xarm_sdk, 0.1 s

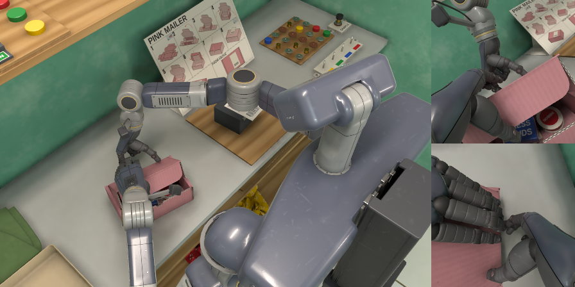R 545 82 90, -51 -22 -83, 60 61 -52, 77, tips 15 0 124, 24 91 126, 6 93 125, -10 40 66, -21 39 59. L 488 135 111, 29 -32 -90, -85 34 -40, 96, tips 14 8 124, 21 -106 124, 4 -106 125, -12 -107 122, -28 -104 102. Base. Camera -130 490 1117, 43 -46 -78, -74 -68 -1
right.set_servo_cartesian([544.7, 81.5, 89.7, -147.9, -10.3, 128.9])
right.set_gripper_position(680)
right.move_thumb(14.9, 0.4, 124.5)
right.move_index(24.5, 91.2, 125.8)
right.move_middle(6.4, 93.3, 125.4)
right.move_ring(-10.1, 40.5, 66.4)
right.move_little(-21.4, 38.6, 59.3)
left.set_servo_cartesian([488.0, 134.5, 111.5, -156.1, -10.1, -116.5])
left.set_gripper_position(850)
left.move_thumb(14.0, 7.9, 124.0)
left.move_index(21.3, -106.2, 124.0)
left.move_middle(4.1, -105.9, 125.2)
left.move_ring(-12.1, -106.8, 121.6)
left.move_little(-28.1, -104.1, 102.4)
base.move(0.0, 0.0, 0.0)

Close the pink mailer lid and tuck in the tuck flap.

right.set_servo_cartesian([543.3, 82.3, 90.2, -147.9, -10.6, 129.2])
right.set_gripper_position(666)
right.move_thumb(15.4, 0.2, 124.3)
right.move_index(25.0, 88.5, 125.9)
right.move_middle(6.4, 93.4, 125.4)
right.move_ring(-10.2, 40.6, 66.6)
right.move_little(-21.2, 38.5, 59.2)
left.set_servo_cartesian([488.4, 134.3, 111.5, -155.9, -10.1, -116.6])
left.set_gripper_position(849)
left.move_thumb(15.0, 6.9, 124.0)
left.move_index(21.4, -106.3, 124.4)
left.move_middle(3.3, -106.0, 125.2)
left.move_ring(-12.2, -106.7, 121.6)
left.move_little(-28.6, -104.9, 102.6)
